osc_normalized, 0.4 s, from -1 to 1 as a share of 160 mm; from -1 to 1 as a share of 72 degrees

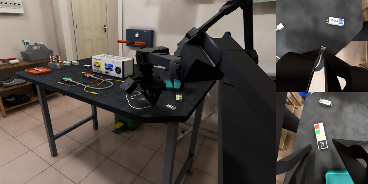R 369 -222 52, -12 47 -88, 97 25 0, 48. L 430 -8 41, -13 -21 -97, -86 51 1, 9. Camera 239 589 339, 37 -85 -38, -92 -40 2

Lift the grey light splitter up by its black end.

[0.003, -0.004, -0.006, 0.006, 0.006, -0.018, -0.45, 0.001, -0.001, 0.002, 0.000, 0.000, 0.000, 1.00]
